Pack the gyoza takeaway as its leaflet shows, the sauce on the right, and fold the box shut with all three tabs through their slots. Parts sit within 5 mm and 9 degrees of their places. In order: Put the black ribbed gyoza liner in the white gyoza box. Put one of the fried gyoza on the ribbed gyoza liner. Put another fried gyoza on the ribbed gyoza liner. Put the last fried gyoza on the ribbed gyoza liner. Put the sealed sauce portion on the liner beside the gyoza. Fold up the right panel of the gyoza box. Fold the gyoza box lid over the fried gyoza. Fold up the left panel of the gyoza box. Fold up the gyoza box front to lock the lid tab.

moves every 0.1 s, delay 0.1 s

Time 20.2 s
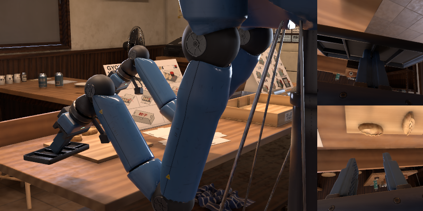C511 R447575659441577525461500408044e526583605 L428584538442575532452500412002e506598485

R500491500e500492500 L500492499e501492499
R500486500e501485499 L501486500e502485498
R501481500e501481499 L501481500e502480499
R501477499e499479501 L501477500e499479501
R500473500e497477502 L500473500e496478503
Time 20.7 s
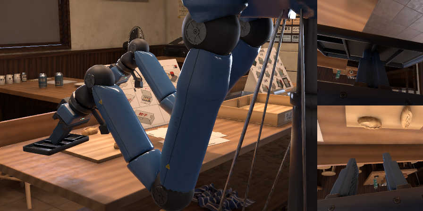C511 R447567659441577525461500408044e526577605 L428577538441574532452500412002e506592485

R500476500e498478502 L500476500e498479502
R500479500e500480500 L500479500e500480500
R500480500e500480500 L500480500e500480500
R500480500e500480500 L500480500e501480499
R500480500e500480500 L500480500e501480499
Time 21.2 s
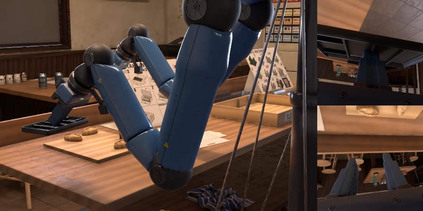C511 R447555659441577525461500408044e525565606 L428564538442575532452500412002e505581486

R500479500e500480500 L500479500e500480500
R500479500e500480500 L500479500e500480500
R501479500e500480500 L500479500e500480500
R501479500e500480500 L500479500e500480500
R500480500e500480500 L500480500e501480499
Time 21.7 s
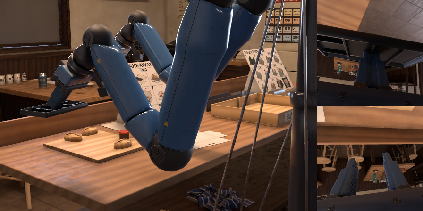C511 R447543659441577525461500408044e525554606 L428553538442575532452500412002e505569486

R500480500e500480500 L500480499e501480499
R500480499e500480500 L500480499e501480499
R500480499e500480499 L500480500e501480499
R500480500e500480500 L501480500e501480500
R500482500e501481499 L501482500e502481499
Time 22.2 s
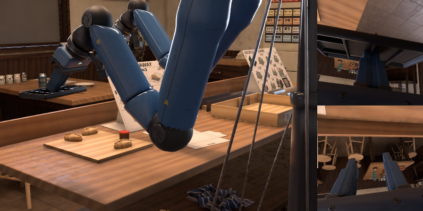C511 R447532659441577525461500408044e525543606 L428542538441574532452500412002e505558485

R501486500e503483498 L500486500e504482497
R501492500e502489498 L500492500e504488497
R500497500
hold
hold
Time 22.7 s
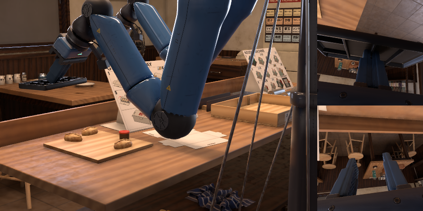C511 R447527659441577525461500408044e526536605 L428537538442575532452500412002e507550484

hold
hold
B500499499
B500493495
B500485489
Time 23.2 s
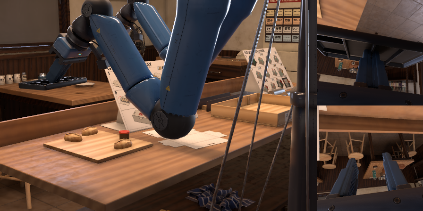C511 R447527660441577525461500408044e526536606 L428537538442575532452500413002e506551485

B499477483
B499469476
R503501504 B499461471
B499455467
B498450463
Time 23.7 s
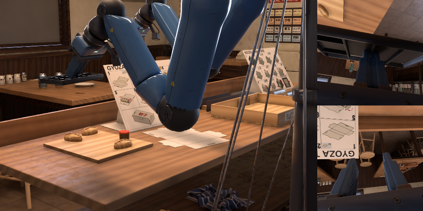C511 R468527684444577530453500412044e539536621 L438537565445575537444500417002e510550502

B498446459
B498444458
B497444457
B497443457
B498445458
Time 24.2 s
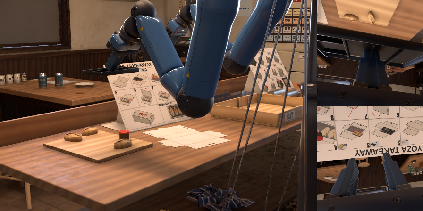C511 R510527724449577539439500420044e570536650 L462537611451575545432500427002e523550537

B498448461
B498452464
B499457468
B499464472
B499471478
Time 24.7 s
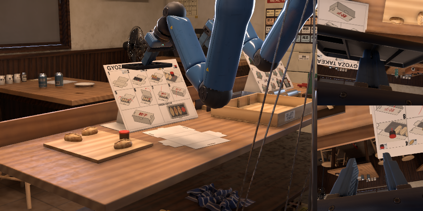C511 R550527752454577545430500429044e603536672 L487537646457575551423500436002e540550567

B500479484
B500488491
hold
hold
hold
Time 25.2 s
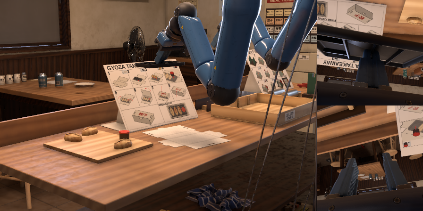C511 R567527761457577547426500433044e615536679 L499537659460575553420500440002e547550577

hold
hold
hold
hold
hold
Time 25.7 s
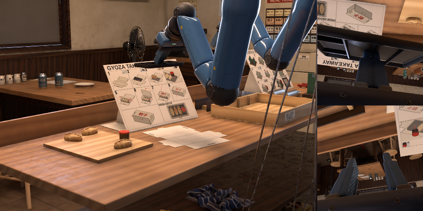C511 R566527761457577547426500433044e615536679 L498537658460575553420500440002e547550577

hold
L508514498
L519529498
L525537497
L527540497
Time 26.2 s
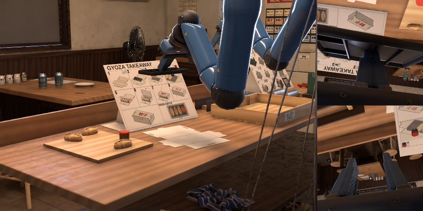C511 R566527761457577547426500433044e615536679 L503545658460575553420500440002e551552572

L527542497
L527542496
L526542496
L526542497
L527542497
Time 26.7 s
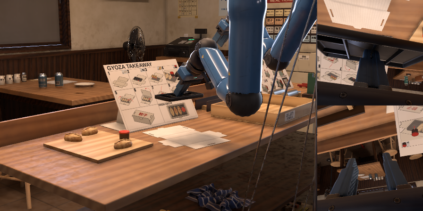C511 R566527761457577547426500433044e615536679 L518569656460574553420500440002e558553553

L526542497
L523541497
L519539499
L511533501
L504524501
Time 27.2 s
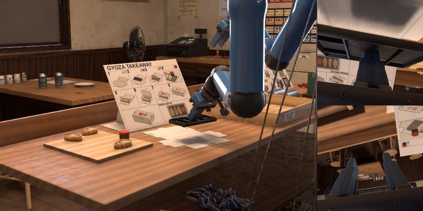C511 R566527761457577547426500433044e615536679 L530591655460574553420500440002e558553544

L501512501
hold
hold
hold
L500500500
L500501500
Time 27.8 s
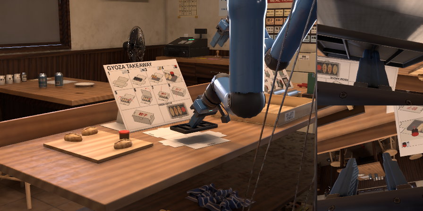C511 R566527761457577547426500433044e615536679 L531596655460574554420500440002e558553544

L500507502
L499514503
L499517504
L499516503
L500514501
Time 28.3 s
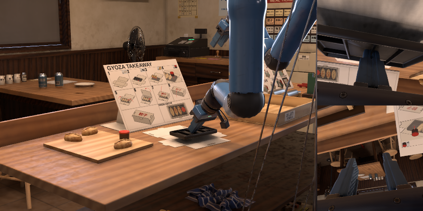C511 R566527761457577547426500433044e615536679 L530602657460574554420500440002e558553546

L500510500
L500505500
L500502499500499500514
L501501499
L501501499500500500500
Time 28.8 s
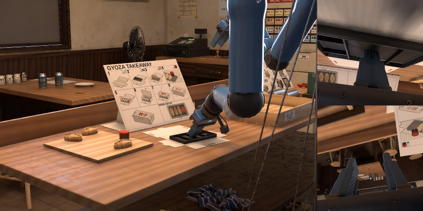C511 R566527761457577547426500433044e615536679 L530606657460574553420500440002e558553546

L500501500
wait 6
L500500500
L500499499
L498499499
L497499498
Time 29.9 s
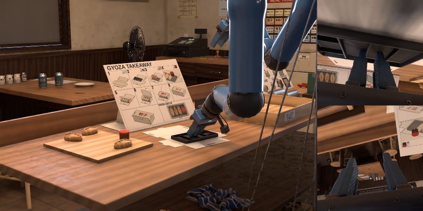C511 R566527761457577547426500433044e615536679 L530606657460574553420500440016e558553546

L497499498
L498499498
L498500498
L499500499
hold
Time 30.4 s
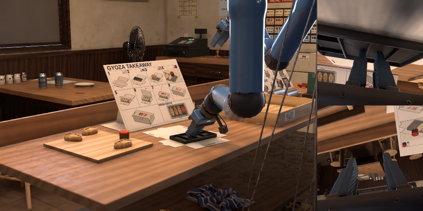C511 R566527761457577547426500433044e615536679 L529606656460574553420500440016e558553545

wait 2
L503488499500499500500
L505475498500498500500
L501467495500496500500
L491465494500495500504
L472476494500493500500
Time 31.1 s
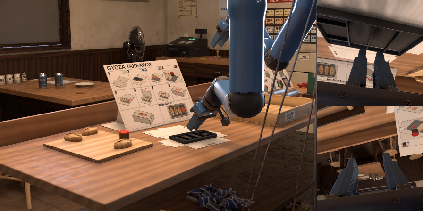C511 R566527761457577547426500433044e615536679 L530596655458574552422500437016e558553544

L455490494500492500507
L448497493500492500500
L447499493500492501510
L447500493500491501500
L448500493500491501503
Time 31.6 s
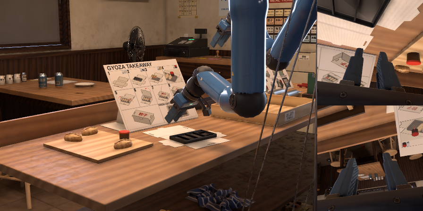C511 R566527761457577547426500433044e615536679 L510590652452574547431500428026e560553548

L448500493500491501500
L447500493500492500503
L447500493500492500500
L447500493500491501503
L448500493500491501500
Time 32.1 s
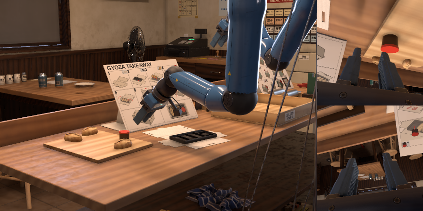C511 R566527761457577547426500433044e615536679 L478590647445574538444500417032e556553559

L448500493500492501503
L448500493500492501500
L448500493500492501503
L448500493500492500500
L448500493500491500500
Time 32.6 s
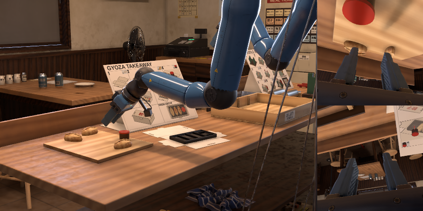C511 R566527761457577547426500433044e615536679 L449590643439573529458500409041e543551571

L450502493500491500500
L454505494500492501503
L467510496500494501500
L482513499500496500500
L493509500
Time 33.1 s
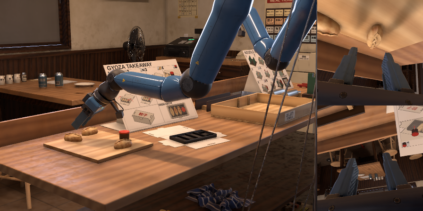C511 R566527761457577547426500433044e615536679 L424593640435573520471500404044e526545580

L499503500
hold
hold
hold
hold
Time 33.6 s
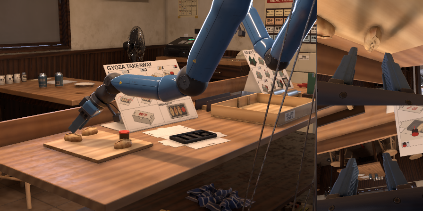C511 R566527761457577547426500433044e615536679 L422595640435573518473500404044e524544581

L495507501
L491514502
L491515503
L494513502
L498507501
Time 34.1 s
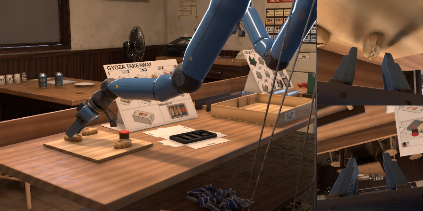C511 R566527761457577547426500433044e615536679 L419601641435573518473500404044e521541583

L500501500
hold
hold
L500500500500499500497
L500500500500499500496
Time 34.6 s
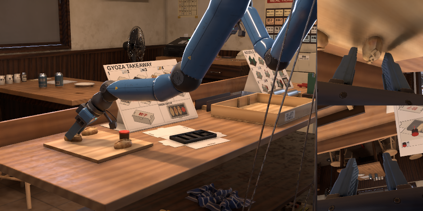C511 R566527761457577547426500433044e615536679 L419602641434573518473500404044e520541584

hold
L500500500500500500497
hold
L500499500500500500497
hold
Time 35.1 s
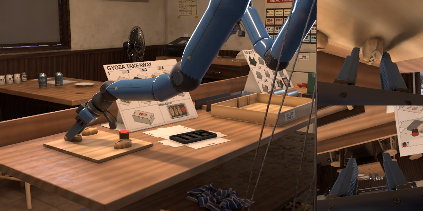C511 R566527761457577547426500433044e615536679 L419602641434573518474500404034e520541584

L500499500500500500497
hold
L500500500500500500497
hold
hold
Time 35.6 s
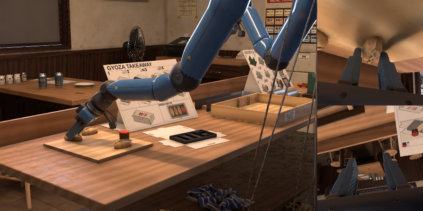C511 R566527761457577547426500433044e615536679 L418602641434573518474500404030e520541584

hold
L500500500500500500497
L500500500500500500496
L500500499500501500508
hold
L500499500500500500508
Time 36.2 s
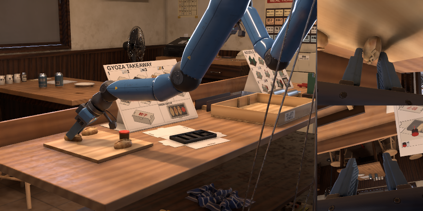C511 R566527761457577547426500433044e615536679 L418602641435573518473500404027e520541584

hold
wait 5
L501489500500501500500
L503478500500502500500
L513473501500504500500
L526474503500506500500
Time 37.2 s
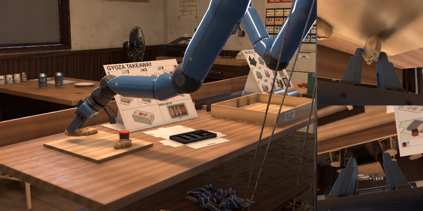C511 R566527761457577547426500433044e615536679 L420595641435573520471500404027e521542583

L538483504500508501500
L546494505500508501500
L550500505500508500500
L550501505500508500500
L550501505500508500500
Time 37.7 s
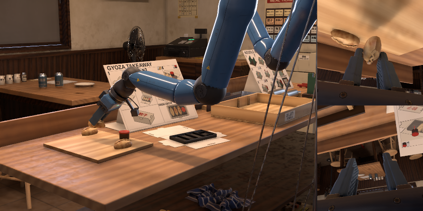C511 R566527761457577547426500433044e615536679 L443590644438573529457500410027e537549575

L550501505500508500500
L551501505500508499500
L551500505501508499500
L550500505501508500500
L550501505500508500500
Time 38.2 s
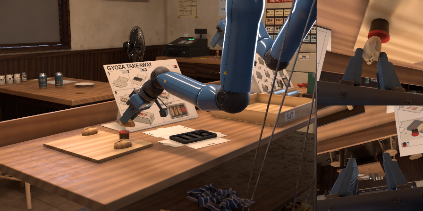C511 R566527761457577547426500433044e615536679 L471590646443573538444500417027e552553563

L551501505500508500500
L551501505500508500500
L550500505500508500500
L550500506500508499500
L551501506500508499500
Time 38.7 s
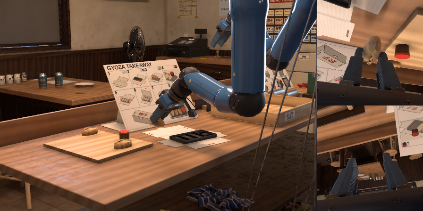C511 R566527761457577547426500433044e615536679 L498590649449573546433500426027e561553551

L551501505500509500500
L548502505500509500500
L544504505500508499500
L531509505500507499500
L517512504501505500500
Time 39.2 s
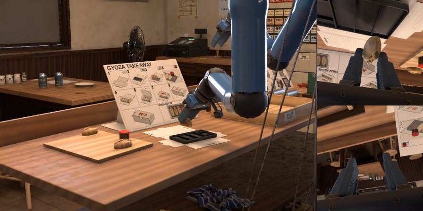C511 R566527761457577547426500433044e615536679 L522590652456573552423500436027e560552542

L508509503
L502503501500501500500
L500500500
hold
L500501500
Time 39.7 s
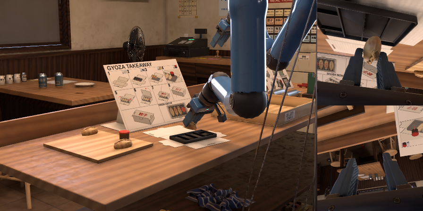C511 R566527761457577547426500433044e615536679 L527594653459573555420500440027e559552541

L499507501
L498514502
L498517502
L499516502
L500513501
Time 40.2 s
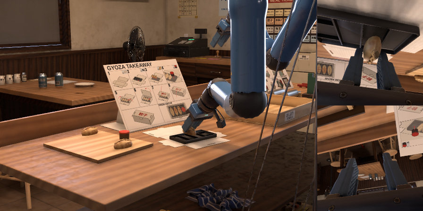C511 R566527761457577547426500433044e615536679 L526599654459573555420500440027e559552542

L500510500
L500505500
L500502500500500500510
L500500500500500500505
hold
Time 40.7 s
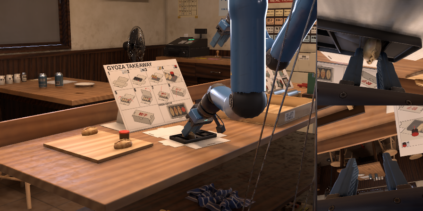C511 R566527761457577547426500433044e615536679 L526604654459573555420500440027e559552543

hold
hold
hold
hold
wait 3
L502489497500498500500
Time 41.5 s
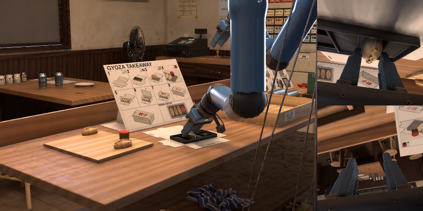C511 R566527761457577547426500433044e615536679 L526604654459573555420500440032e559552543

L502477494500495499500
L498471490500490499500
L492470488500486500500
L484479487500484500500
L478489487500483499503
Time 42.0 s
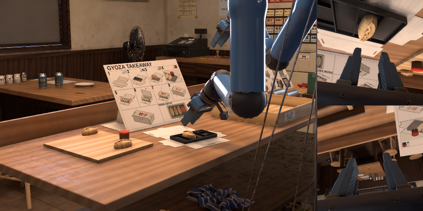C511 R566527761457577547426500433044e615536679 L524591649451573547431501427032e559552542

L475496486500482499500
L474499486499482500504
L474500486499482500500
L475500487500482500505
L475500486500482500500
